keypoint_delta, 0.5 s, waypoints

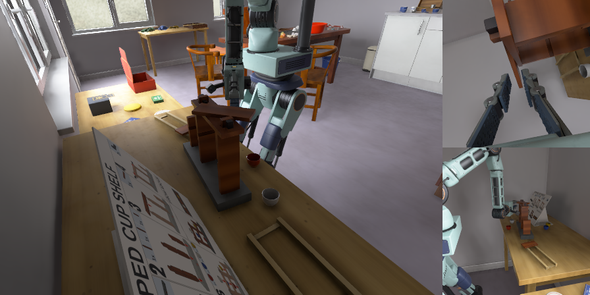R 22 237 594, -4 0 -100, 0 100 0, 23. Base. Camera 459, -3 54 84, 100 5 0

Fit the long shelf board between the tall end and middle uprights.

R499499450 B500500500
